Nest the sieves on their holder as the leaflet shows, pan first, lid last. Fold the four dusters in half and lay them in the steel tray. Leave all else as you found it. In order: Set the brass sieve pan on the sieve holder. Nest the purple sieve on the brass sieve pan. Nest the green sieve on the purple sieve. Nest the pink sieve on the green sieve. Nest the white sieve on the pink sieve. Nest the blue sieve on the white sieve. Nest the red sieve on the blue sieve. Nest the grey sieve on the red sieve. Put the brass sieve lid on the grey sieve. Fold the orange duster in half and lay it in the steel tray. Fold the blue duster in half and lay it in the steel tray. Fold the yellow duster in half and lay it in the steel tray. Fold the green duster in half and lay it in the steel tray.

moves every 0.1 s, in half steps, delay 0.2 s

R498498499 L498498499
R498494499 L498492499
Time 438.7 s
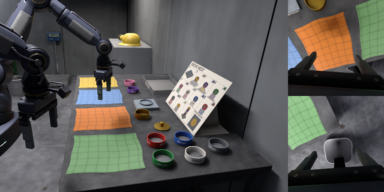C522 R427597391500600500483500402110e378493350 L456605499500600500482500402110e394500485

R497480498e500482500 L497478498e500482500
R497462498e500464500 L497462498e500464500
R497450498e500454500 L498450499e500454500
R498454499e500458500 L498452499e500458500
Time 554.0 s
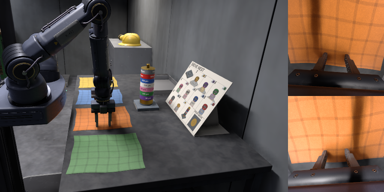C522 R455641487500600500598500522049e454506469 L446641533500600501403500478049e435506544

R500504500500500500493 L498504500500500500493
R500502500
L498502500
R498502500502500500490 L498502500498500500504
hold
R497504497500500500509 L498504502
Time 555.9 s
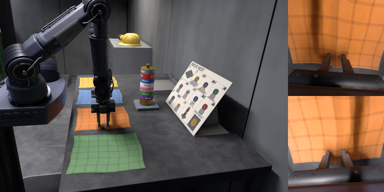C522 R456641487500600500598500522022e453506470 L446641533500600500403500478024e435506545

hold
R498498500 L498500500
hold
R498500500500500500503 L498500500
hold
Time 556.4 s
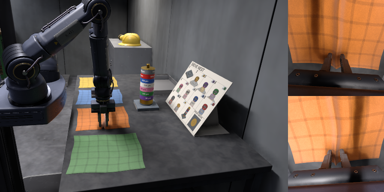C522 R456641487500600500597500522021e453506469 L446641533500600500403500478023e435506545

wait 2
R498502500
L498502500
R498504500 L498504500
R498504500500500500490 L498504500500500500490
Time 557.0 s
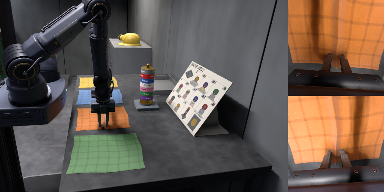C522 R456641487500600500597500522024e453506470 L446641533500600500403500478023e435506545

R498504500500500500490 L498504500500500500490
R498504500500500500490 L498502500500500500490
hold
R500502500500500500492 L498504500500500500492
R500502500500500500492 L498504500500500500493
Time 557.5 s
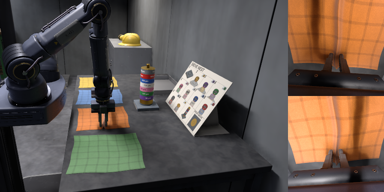C522 R455641487500600500597500522015e453506470 L446641533500600500403500478014e435506545

L498502500
R498504500500500500495
L498502500500500500495
R498502500
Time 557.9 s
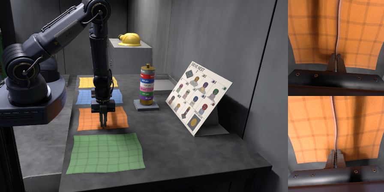C522 R456641488500600500597500522002e453506470 L446641533500600500403500478004e435506545

L498504500
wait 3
R498494500 L498494500
R498484500 L498484500
R498470500 L498470500
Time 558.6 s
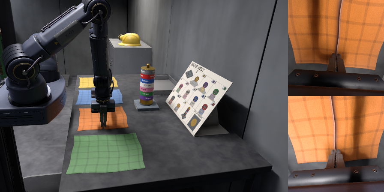C522 R456641488500600499597500522002e453506469 L446641533500600500403500478002e435506545

R498458500 L498458500
R498446500 L498446502
R498438500 L498438502
R498434500 L498434500
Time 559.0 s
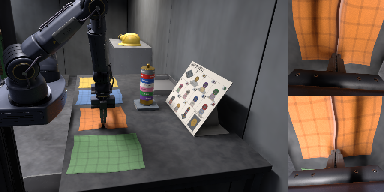C522 R456633487500600500597500522002e451500462 L446633533500600500403500478002e430499550

R498434500 L498434500
R498436500 L498436500
R498434500 L498434500
R498436500 L498436500
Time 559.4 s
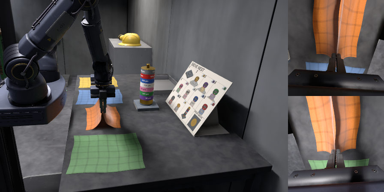C522 R456619487500600500597500522002e444492451 L446619533500600500403500478002e420491558

R498436500 L500436500
R500434500 L500434500
R500436500 L498436500
R498444500 L498444500
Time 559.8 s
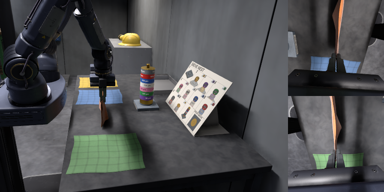C522 R456605487500600500597500522002e436486442 L446605533500600500402500478002e409484563

R498454500 L498454500
R500466500 L498466500
R498476500 L498476500
R498486500 L498486500
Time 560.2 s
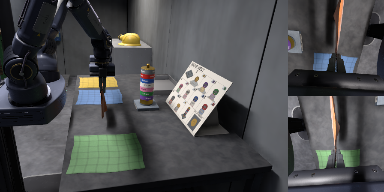C522 R456595487500600500597500522002e430482437 L446595533500600500403500478002e401481566

hold
hold
hold
hold
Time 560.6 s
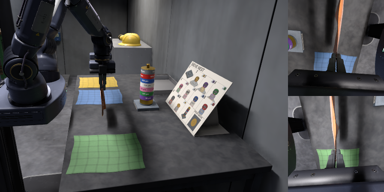C522 R456594487500600500597500522002e429482436 L446594533500600500402500478002e400481566

hold
hold
hold
hold
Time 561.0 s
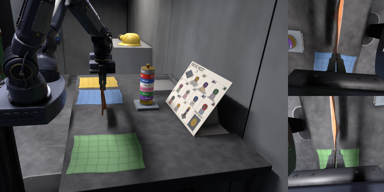C522 R456594487500600500597500522002e429482436 L446594533500600500402500478002e400481566

hold
hold
B501503500
B504510500
B509519500
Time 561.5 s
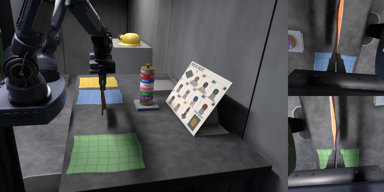C522 R456594488500600500597500522002e429482437 L446594533500600500403500478002e400481566

B513529501
B517537501
B520545501
B523551500
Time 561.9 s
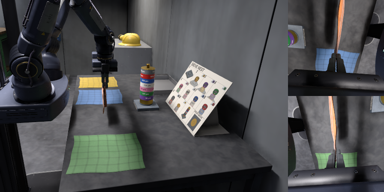C522 R458594499500600500597500523002e432482449 L448594544500600500403500478002e403481578

B525556501
B527561501
B528563501
B529564501
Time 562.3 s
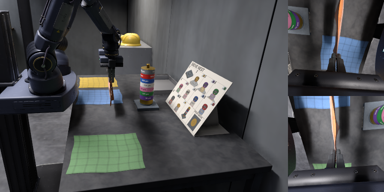C522 R463594524500600500597500523002e437482473 L453594570500600500403500477002e408481603

B529565501
B529565501
B527561501
L498498500 B525556501
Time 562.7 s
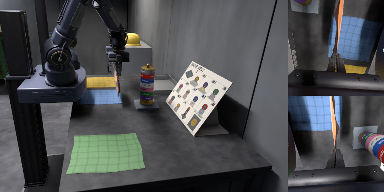C522 R469594554500600499597500523002e443482503 L459594599500600500403500477002e413481632

B523552500
B520545500
B517538501
B513530501
